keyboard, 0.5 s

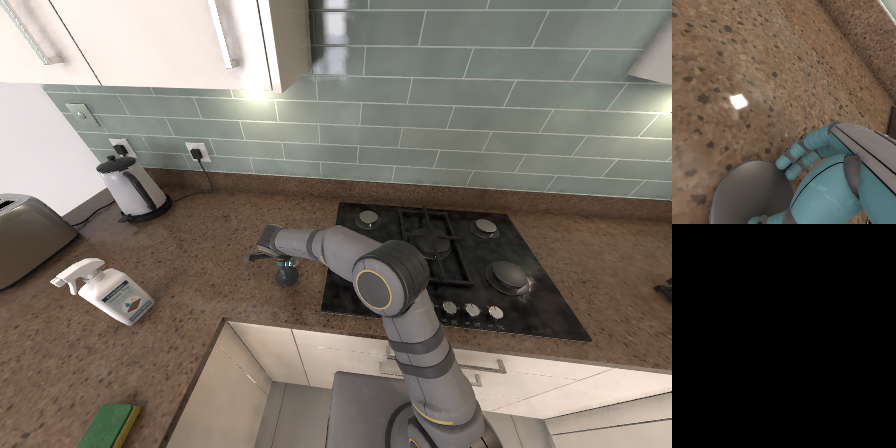R -157 600 429, 0 98 -22, 3 22 98, 47, tips 13 10 104, 18 69 105, 3 69 105. Base. Head 6 43. Camera 619, 0 68 73, 100 0 0

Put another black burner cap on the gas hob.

> a8 s80
